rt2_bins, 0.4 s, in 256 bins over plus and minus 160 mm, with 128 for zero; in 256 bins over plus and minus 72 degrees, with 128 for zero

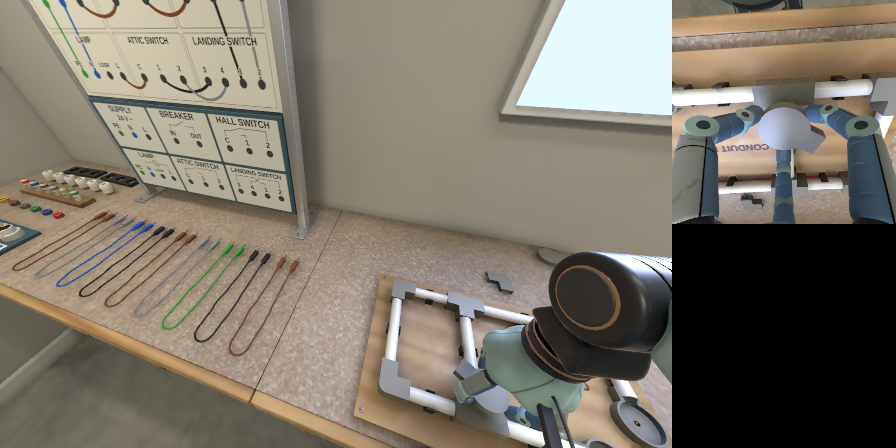R 217 12 73, 0 1 -100, 66 75 1, 51, tips 0 -33 146, 29 16 146, -29 17 146. Base. Camera 87 224 483, 75 12 -65, 16 -99 0

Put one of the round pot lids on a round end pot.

0 102 52 127 129 128 163 190 128 128 128 128 128 128 128 128 128 128 128 128
